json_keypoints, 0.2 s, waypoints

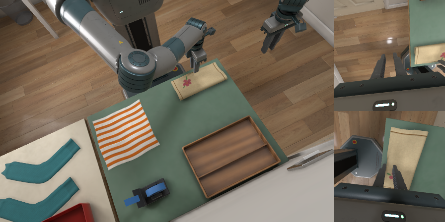R 326 164 834, 0 0 -100, 100 0 0, 22. L 459 442 959, 0 0 -100, 0 -100 0, 26. Base. Camera 841 -117 1702, -39 6 -92, 41 91 -11
{"right": {"points": [325.7, 163.8, 954.5, 305.0, 163.9, 834.4, 347.1, 163.7, 834.5]}, "left": {"points": [459.0, 442.0, 1078.6, 459.3, 418.9, 958.6, 459.3, 464.8, 958.5]}, "base": [0.0, 0.0, 0.000]}

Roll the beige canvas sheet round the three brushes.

{"right": {"points": [379.6, 163.3, 958.2, 358.6, 163.3, 838.1, 401.3, 163.1, 838.2]}, "left": {"points": [459.3, 441.7, 1078.5, 459.7, 418.8, 958.5, 459.6, 464.7, 958.5]}, "base": [0.2, 0.0, 0.000]}
